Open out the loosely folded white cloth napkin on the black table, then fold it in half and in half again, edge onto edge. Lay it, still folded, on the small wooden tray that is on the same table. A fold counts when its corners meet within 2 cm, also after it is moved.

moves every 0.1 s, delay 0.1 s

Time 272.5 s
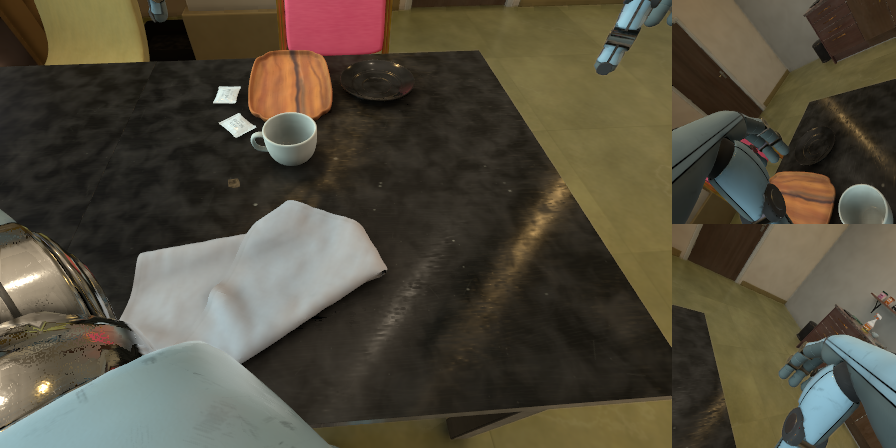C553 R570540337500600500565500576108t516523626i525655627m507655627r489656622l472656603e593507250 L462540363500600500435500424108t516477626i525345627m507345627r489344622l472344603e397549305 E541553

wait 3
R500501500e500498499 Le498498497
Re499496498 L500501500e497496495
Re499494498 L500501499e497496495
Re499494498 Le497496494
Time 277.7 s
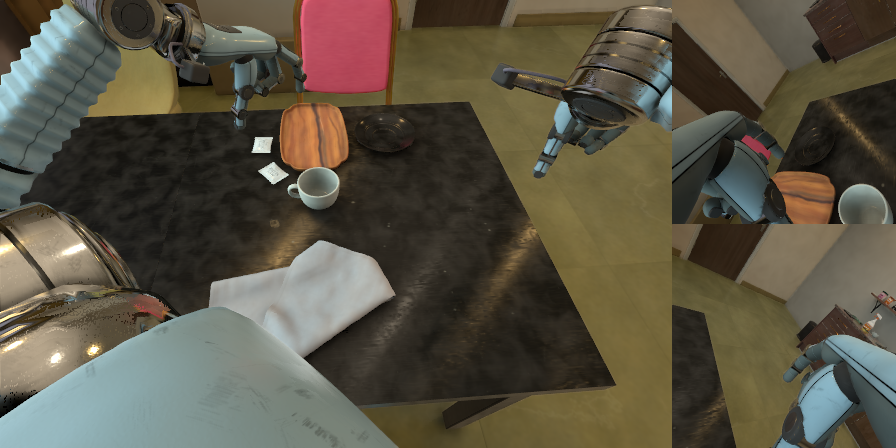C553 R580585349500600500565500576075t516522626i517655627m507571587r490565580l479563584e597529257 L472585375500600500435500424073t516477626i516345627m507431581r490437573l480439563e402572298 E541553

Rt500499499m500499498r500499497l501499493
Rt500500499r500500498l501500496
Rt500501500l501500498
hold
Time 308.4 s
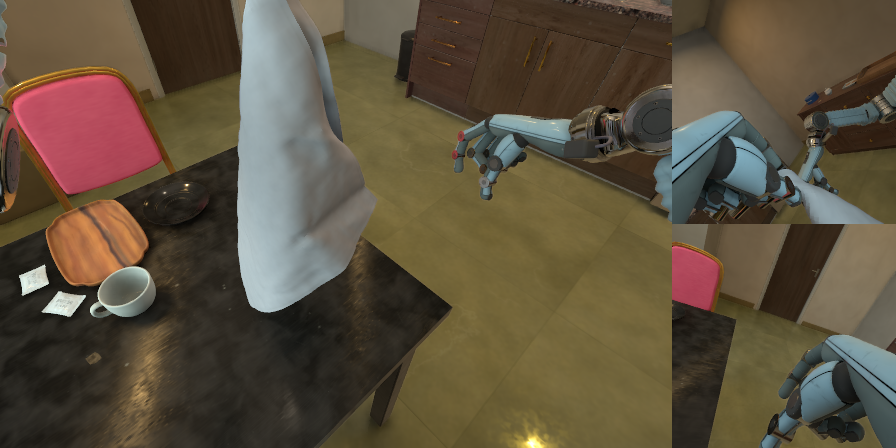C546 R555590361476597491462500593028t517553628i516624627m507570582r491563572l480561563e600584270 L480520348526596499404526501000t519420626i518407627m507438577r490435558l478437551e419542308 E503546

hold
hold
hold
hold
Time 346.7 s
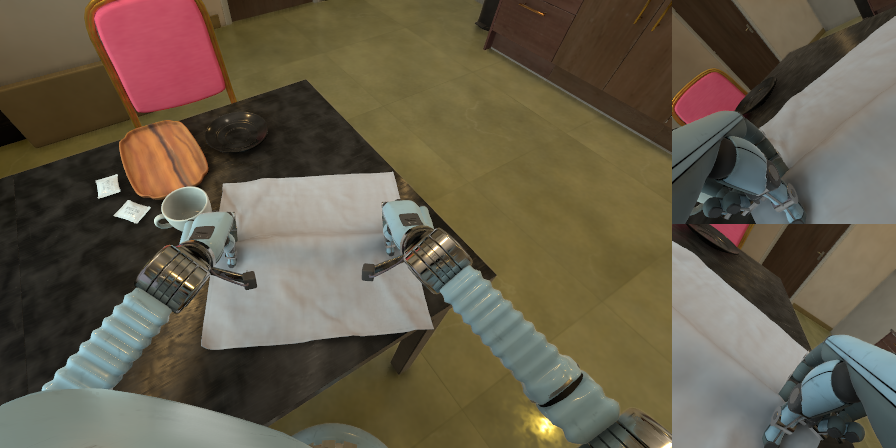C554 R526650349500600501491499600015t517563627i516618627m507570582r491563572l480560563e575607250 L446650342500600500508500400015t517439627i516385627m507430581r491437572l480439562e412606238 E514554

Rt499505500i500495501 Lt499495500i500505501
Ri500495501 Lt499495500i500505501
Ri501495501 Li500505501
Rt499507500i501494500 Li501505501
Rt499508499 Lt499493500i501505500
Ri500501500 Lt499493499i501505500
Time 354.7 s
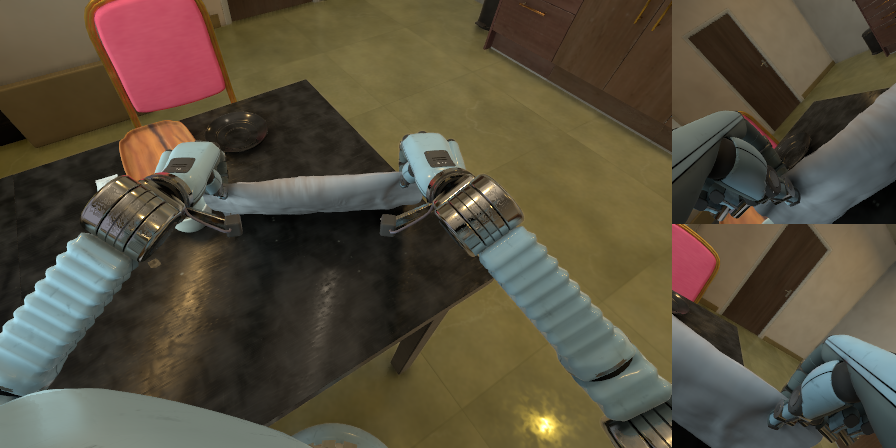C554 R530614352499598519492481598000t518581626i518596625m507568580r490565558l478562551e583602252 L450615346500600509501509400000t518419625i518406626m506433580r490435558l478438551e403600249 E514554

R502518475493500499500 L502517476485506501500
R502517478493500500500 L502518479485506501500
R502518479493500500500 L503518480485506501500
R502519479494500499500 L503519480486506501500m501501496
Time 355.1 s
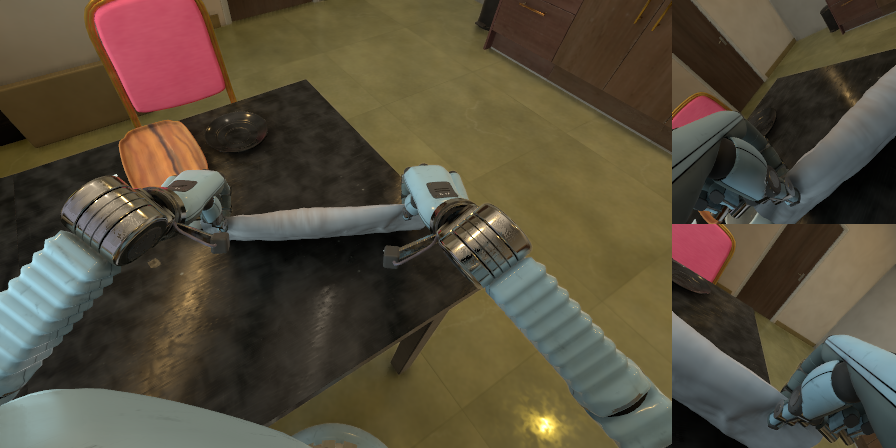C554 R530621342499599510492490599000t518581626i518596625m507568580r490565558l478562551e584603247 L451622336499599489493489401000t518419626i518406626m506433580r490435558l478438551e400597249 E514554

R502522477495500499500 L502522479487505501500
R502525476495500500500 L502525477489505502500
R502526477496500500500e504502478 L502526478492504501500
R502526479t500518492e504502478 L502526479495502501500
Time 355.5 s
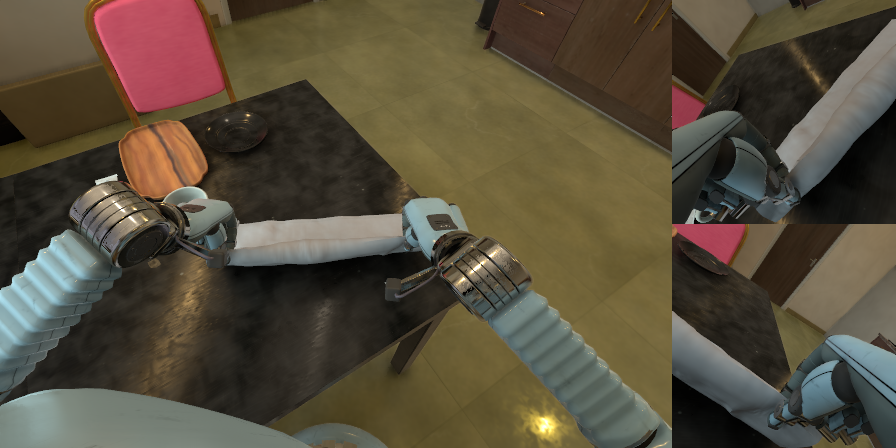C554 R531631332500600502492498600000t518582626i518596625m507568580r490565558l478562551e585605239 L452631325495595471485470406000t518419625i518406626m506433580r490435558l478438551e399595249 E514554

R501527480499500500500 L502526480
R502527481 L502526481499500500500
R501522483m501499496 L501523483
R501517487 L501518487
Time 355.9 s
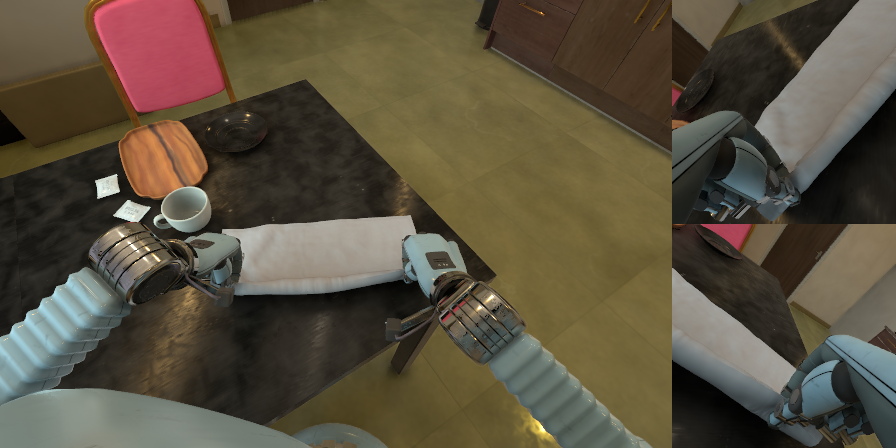C554 R532644322500600500492500600000t518582626i518596625m507569579r490565558l478562551e585607226 L452644315494594466484465408000t518419626i518406626m506433580r490435558l478438551e400597238 E514554

R501510493 L501509493
hold
L500500500
hold
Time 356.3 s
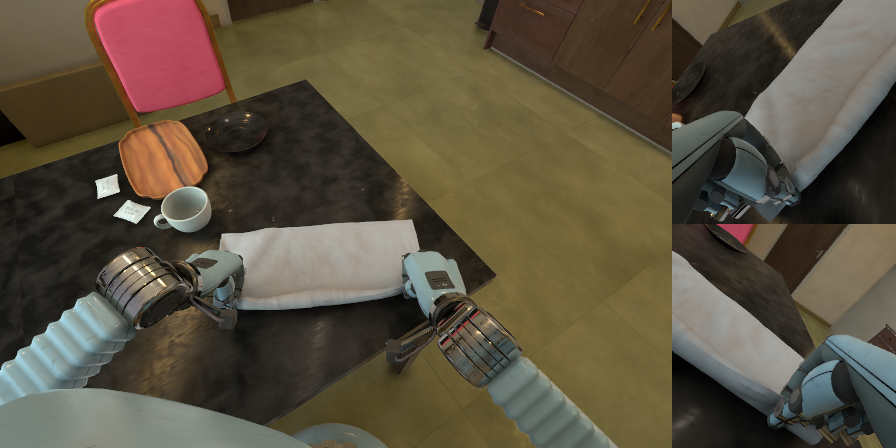C554 R532648319500600500492500600000t518582626i518596626m507569579r490565558l478562551e585607224 L453648313494594466484465408000t518419626i518406626m506433580r490435558l478438551e400597235 E514554

Ri503482494 Lm501501496
Rm500499497 Lm501501497
R500500500t499514494i502486496r500500501l501500501 Lt499488495i502513495r500500501l501500501
R500501500t498498500i500502500m500499499r500500504l502498504 L500501500t498502500i499497500m501500499r500503504l501500502
Rt498483502i499519502m500500502r500499510l502497508 Lt498514502i498480501m501499501r500501507l501501506
Rt498481502i498523502r500499511l501499506 Lt498517502i498475501m501499502r500501511l501501510
Ri498519501l501500504 L501500499t498516502i499480501l501501508
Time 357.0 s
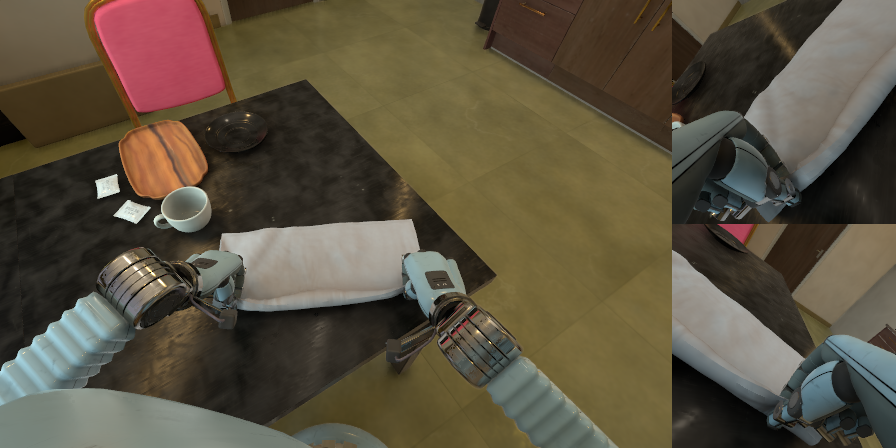C554 R532648319500600500492500600000t519579626i518602627m506567581r491564563l479560555e585607224 L452648313494594466484465408000t519422626i518399626m507433581r491437562l479438554e400597235 E514554

R500500498t499490501r500499504l501500502 L501500498t499512500i500492500m500499501r500500506l501500505
R500499496t499491501i500502500r500500502l501500502 L500500496t500505501i500495501
R500499495t500497499l501500502 L500500494t500501499
R501499493t500504498l501501502 L501500492t500499498
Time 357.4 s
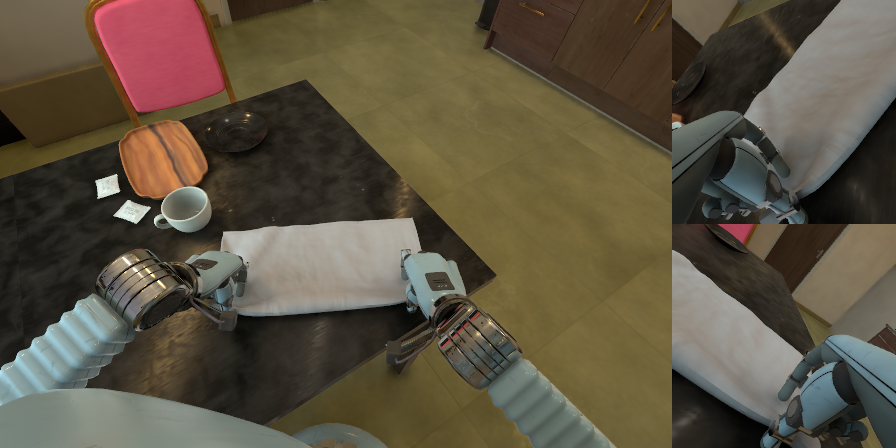C554 R532648318500600500492500600022t516556629i516620628m507569581r491563571l480560560e585607222 L453648312494594466484466407020t517442629i516380627m507430582r491437571l479439563e400597234 E514554

R501499491t500502499 L501500491
R501498491t500501499l500501501 L501499490t499500499
R501497491 L501498490i499499500
R501494492 L500495492t499499500i499500500
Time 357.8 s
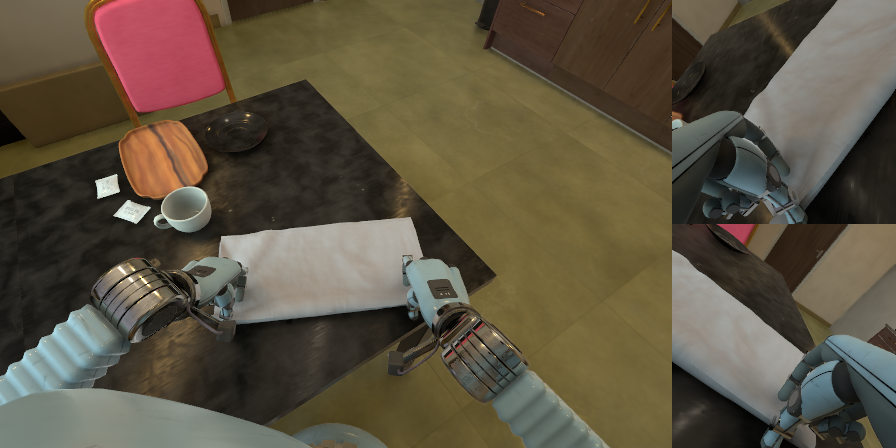C554 R533647315500600500492500600021t517557628i516620628m506570581r491563571l479560562e586606219 L453647308494594466484466408022t517443628i516379628m507430582r491437571l479439563e400596230 E514554

R500491494t499500500 L500492494t499500500
R500489498 L500489497i500501500
R500487502498500500500t499499500i500502500 L500487501498500500500t499501500i501500500
R500484504497500500500 L500484505497500500500t499500500
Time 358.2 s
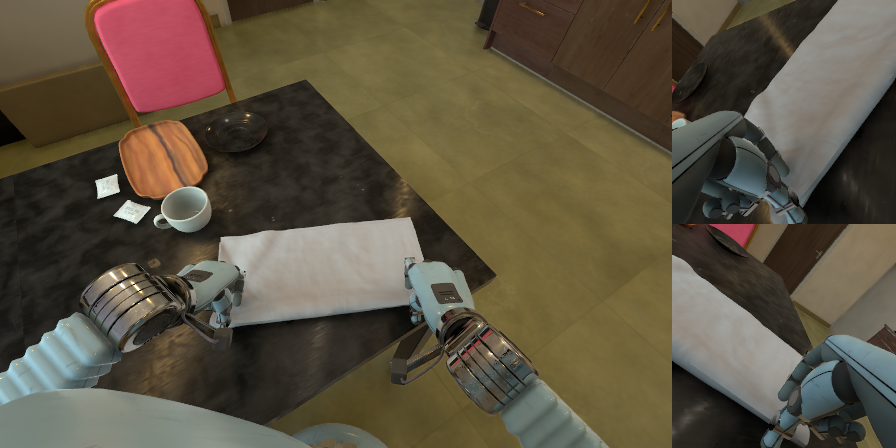C554 R533644312500600500492500600021t517557628i516620628m506569581r491563571l479561562e587606218 L453644306494594466484466408022t517443628i516379628m507430582r491437571l479439563e399595230 E514554

R499481505497500499500 L500480506497500501500t499501500i500499500
R499481505497499499500e504497519 L500481505498500501500t499500500
R500485504e504496516 L500486504498500500500
R500491502499500500500e502498509 L500491502
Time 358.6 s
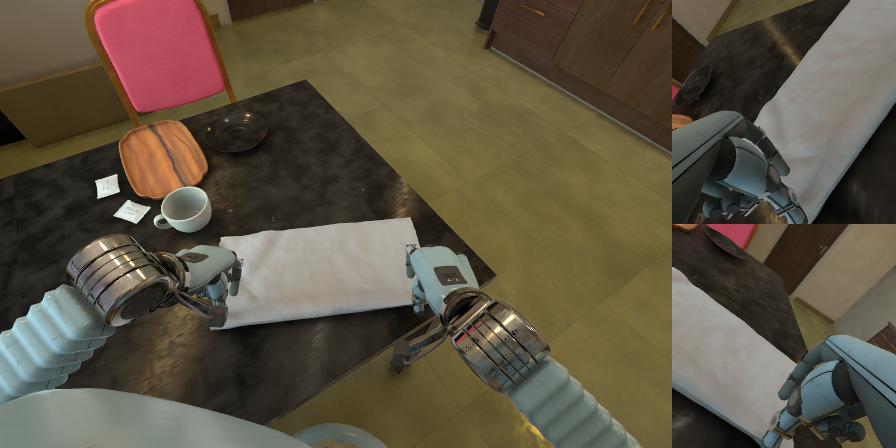C554 R533635314501600495491505600023t517556628i516622628m506569581r491563571l479561562e588605227 L453636308493592462484462409023t517445628i516378628m507431582r491437572l479439563e398595238 E514554

hold
hold
hold
R501500500 L501500501500501500500
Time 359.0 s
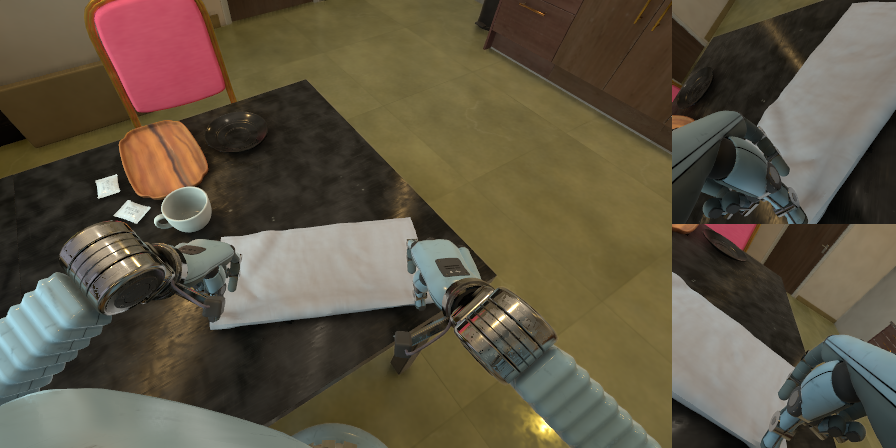C554 R533634315501600495491505599023t517556628i516622628m506569581r491563571l479561562e588605228 L453634308494592462484461409023t517445628i516378628m507431582r491437572l479439563e398595239 E514554

R504499501500499500500 L504500502501504500500
R507498502499497500500 L508499504502508500500t499501500i500498500
R511496503499495500500 L513497507503512499500
R514496504499493500500 L516496509504515498500
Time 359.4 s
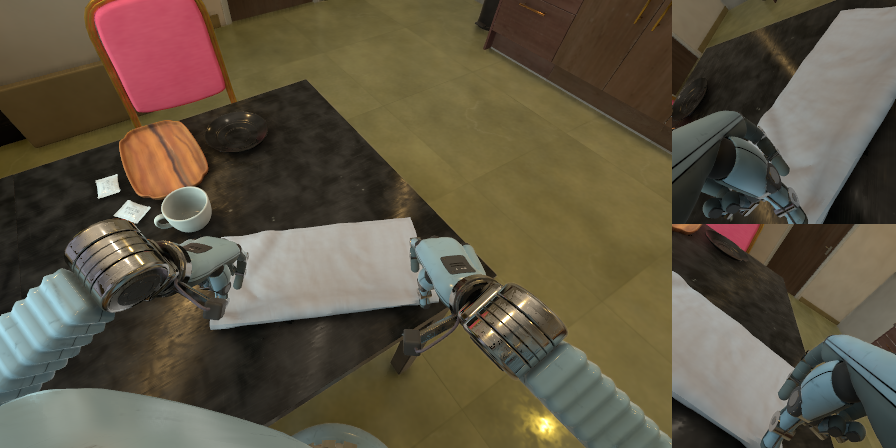C554 R535633315501600494488506599023t517556628i516622628m506569581r491563571l479561562e591603228 L455634310490593464476463410025t517445628i516377628m507431582r491437572l479439563e397594241 E514554

R516496504499492500500 L518497508505516498500
R516496504499492500500 L518497509505517498500t499501500i500499500
R516495504499492500500 L518496509505517497500
R516495504498493500500 L518496509505517496500t499502500i500498500
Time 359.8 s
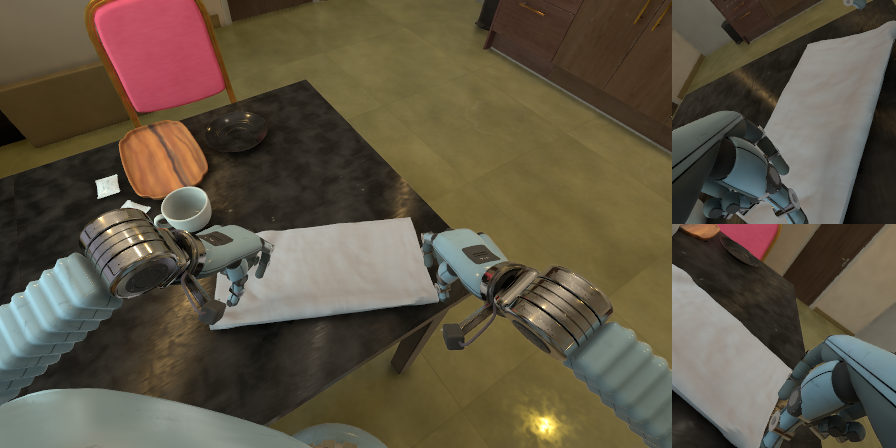C554 R543631317502600493475508596023t517556628i516622628m506569581r491563571l479561562e602594229 L464632315485596475450471419026t516446628i516376628m507431582r491437572l479439563e395592248 E514554

R516495503498493500500 L518497509504517496500m500500499
R516495503499492500500 L517497509504517496500
R516495504499492500500 L517497509504517496500t500501500
R516495504499492499500 L517497509504517496500t500501500i501499500
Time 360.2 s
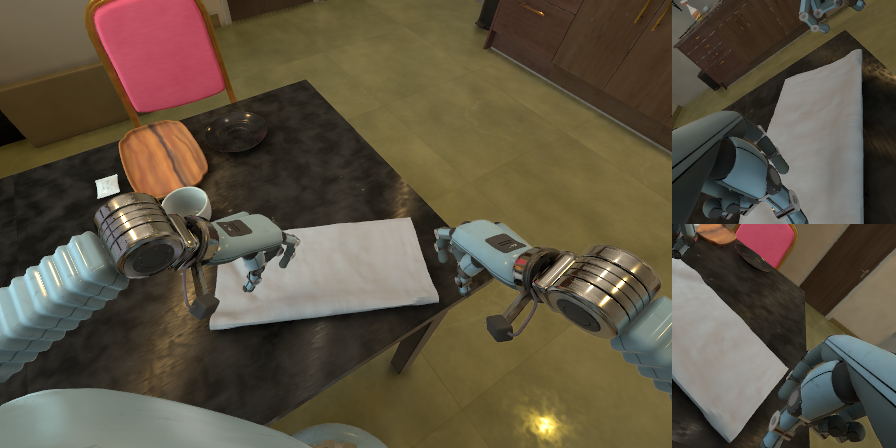C554 R549629319504600491465510593023t517556628i516622628m506569581r491563571l479561562e608587230 L471631319485598484431478431028t516447628i516375628m507431582r491437572l479439563e394590253 E514554

R518496504500492500500 L517499509504517495500
R520496504500491501500 L517502509503517495500t499502500i500498500
R523497505501489501500 L517506509502517495500
R526498505502488501500 L517511510502517495500t500502500i500498500
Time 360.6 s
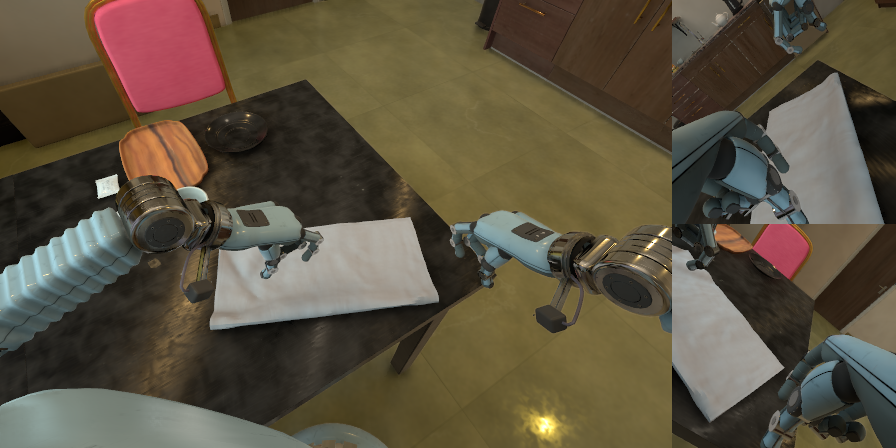C554 R557627321505600491452510587023t517556628i516622628m506569581r491563571l479561562e615577230 L479631324488599493414486452030t516449628i516373628m507431582r491437572l479439563e394588261 E514554

R528497506503487502500 L516514510502517494500
R529497506503486503500 L516515509502517494500t500502500
R529498506503486503500 L516516509502516495500
R527498505503487502500 L515515509501515495500i499499500
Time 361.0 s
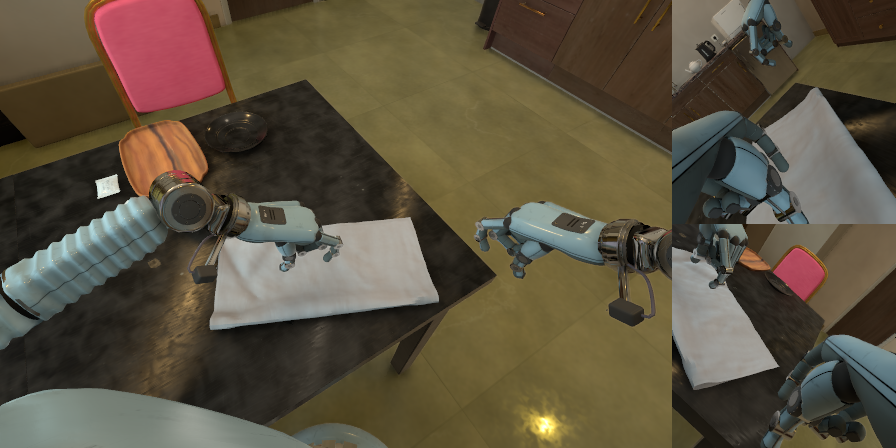C554 R570626324503600496435505576023t517556628i516622628m506569581r491563571l479561562e620566230 L486638328495600498403495476032t517450628i517372628m507431582r491437572l479439563e398589270 E514554

R520498504502490502500 L511511507501512496500i500499500
R513499503502494502500 L507507504501508497500
R506499501501497501500 L504503502
L501500500500501500500
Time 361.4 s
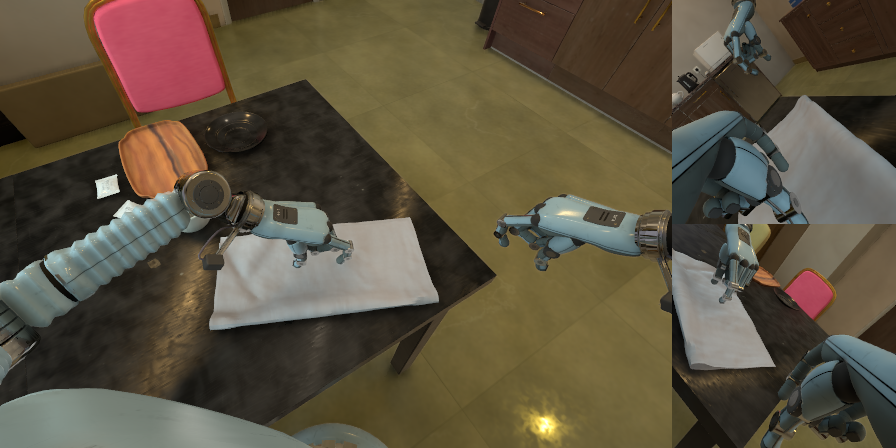C554 R578626326500600500426500567023t517556628i516622628m506569581r491563571l479561562e619567231 L491642331500600500400500492033t517451628i517371628m507431582r491437572l479439563e404591277 E514554

hold
hold
L500508500
L500516500
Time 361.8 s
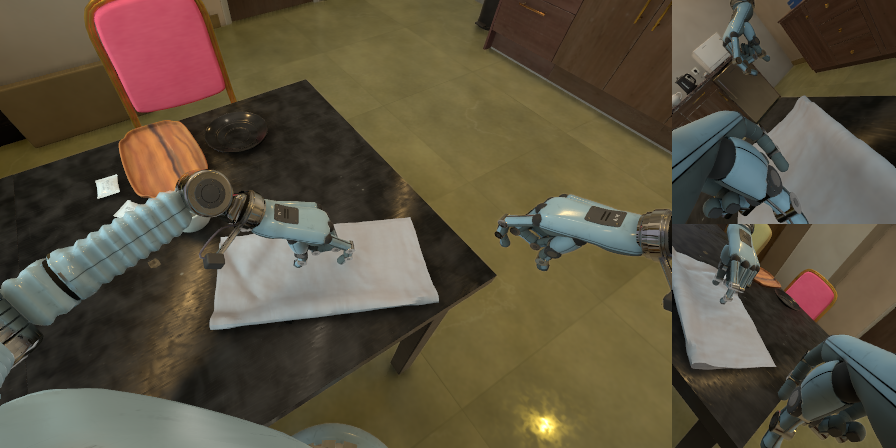C554 R578626326500600500426500567023t517556628i516622628m506569581r491563571l479561562e619567231 L491643331500600500400500492033t517451628i517371628m507431582r491437572l479439563e404591277 E514554

L500517500
L500514499
L500510499
L500507500
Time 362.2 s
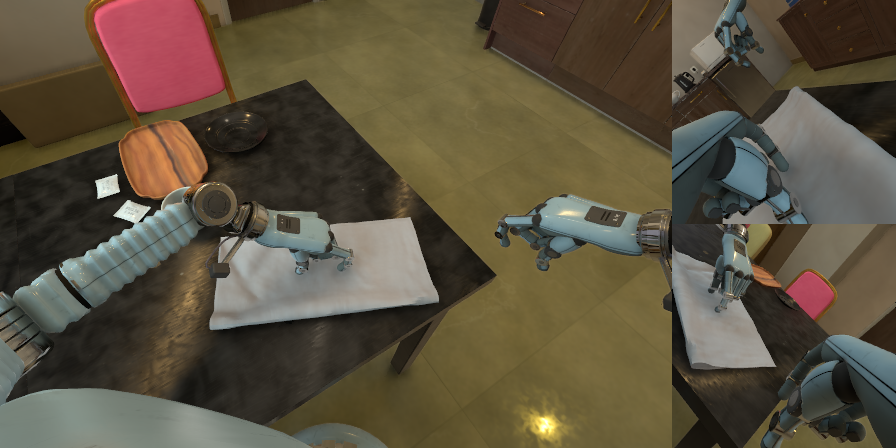C554 R578626326500600500426500567023t517556628i516622628m506569581r491563571l479561562e619567231 L491650331500600499400500492033t517451628i517371628m507431582r491437572l479439563e406594276 E514554

hold
L499504500
Li499499500
Lt499500500
Lt499495500i499505500
Li500505500
Lt500495500i501505500
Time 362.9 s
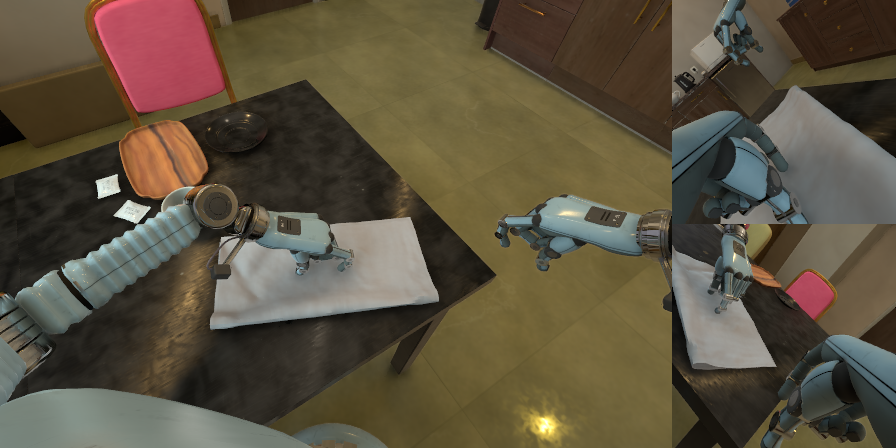C554 R578626326500600500426500567023t517556628i516622628m506569581r491563571l479561562e619567231 L491650331500600500400500492031t516450628i516373627m507431582r491437572l479439563e407594276 E514554

Lt500495500i501506501
Lt500495500
Lt500495500i500505501
Lt500495499i500505500
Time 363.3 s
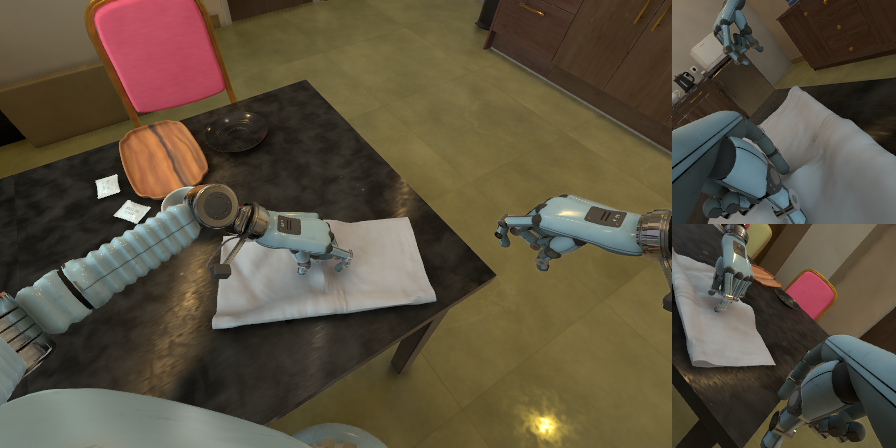C554 R578626326500600500426500567023t517556628i516622628m506569581r491563571l479561562e619567231 L492650331500600500400500492025t517446628i516377627m507430582r491437572l479439563e407594276 E514554

Li500505500
Lt499495499i500505500
Lt499495499i500505500
Lt499495499i500505500
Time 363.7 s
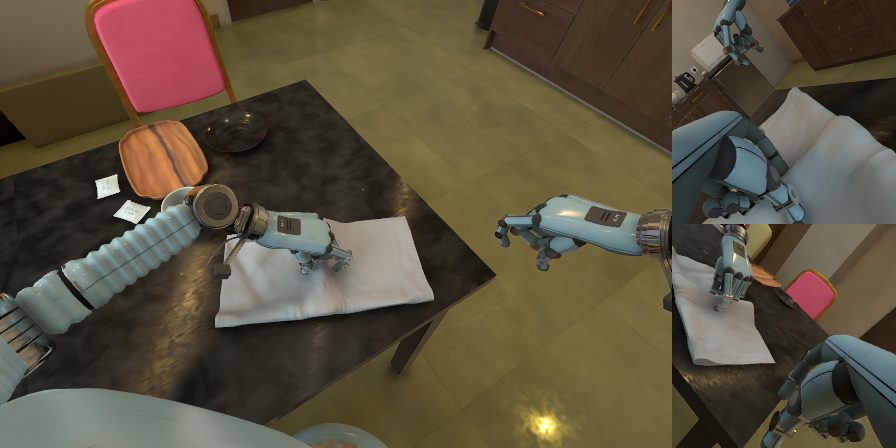C554 R578626326500600500426500567023t517556628i516622628m506569581r491563571l479561562e619567231 L491650331500600500400500492019t517441627i516381627m507430581r491437572l479439563e407594276 E514554

Lt499495499i500505500
Lt499495499i500505501
Lt499495499i500505501
Lt499495502i500505501
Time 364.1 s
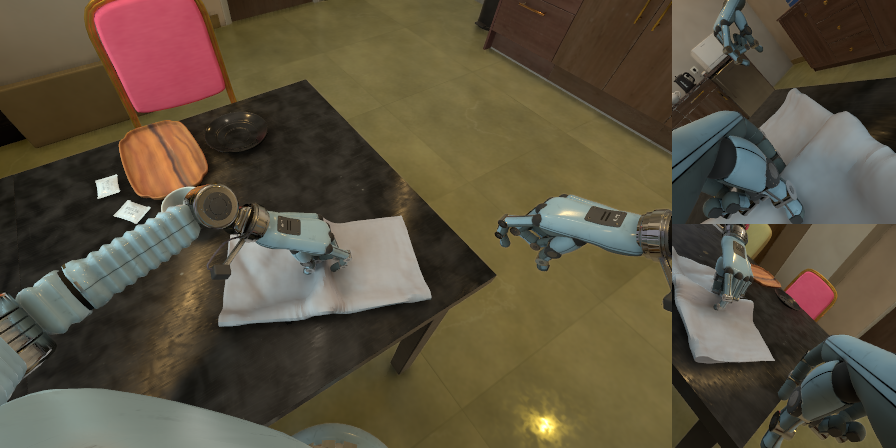C554 R578626326500600500426500567023t517556628i516622628m506569581r491563571l479561562e619567231 L492650331500600500400500492011t517435627i516386626m507430581r491437572l479439563e407594276 E514554

Lt499495500i500505501
Lt499494499i500505501
Li500505500
Li500505500
